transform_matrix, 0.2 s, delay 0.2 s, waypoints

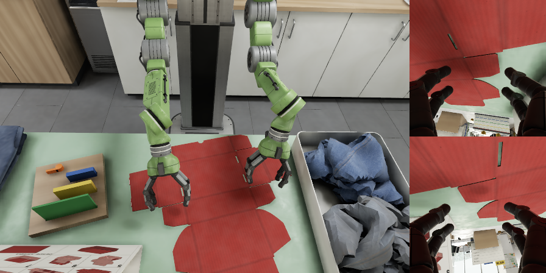R 749 -110 865, 64 14 -76, -9 99 11, 84, tips 18 -50 146, 18 49 147, -18 49 147, -18 -49 147. L 667 193 863, 44 -14 -89, 6 99 -13, 83, tips 18 49 146, 18 -50 147, -18 -50 147, -18 50 147. Base. Camera 1076 -24 1590, -62 2 -78, 1 100 3
right matrix: -0.765 -0.087 0.638 0.749 0.004 0.990 0.140 -0.110 -0.644 0.110 -0.758 0.865; gripper: 0.084; thumb: 0.018 -0.050 0.146; index: 0.018 0.049 0.147; middle: -0.018 0.049 0.147; ring: -0.018 -0.049 0.147
left matrix: -0.898 0.063 0.436 0.667 0.001 0.990 -0.141 0.193 -0.440 -0.126 -0.889 0.863; gripper: 0.083; thumb: 0.018 0.049 0.146; index: 0.018 -0.050 0.147; middle: -0.018 -0.050 0.147; ring: -0.018 0.050 0.147
base: 0.000 0.000 0.000

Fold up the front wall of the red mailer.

right matrix: -0.765 -0.076 0.640 0.768 0.016 0.991 0.136 -0.109 -0.644 0.115 -0.756 0.835; thumb: 0.018 -0.051 0.147; index: 0.018 0.050 0.147; middle: -0.018 0.050 0.147; ring: -0.018 -0.050 0.147
left matrix: -0.899 0.057 0.435 0.673 -0.002 0.991 -0.134 0.195 -0.439 -0.121 -0.890 0.834; gripper: 0.084; thumb: 0.018 0.050 0.146
base: 0.000 0.000 0.001
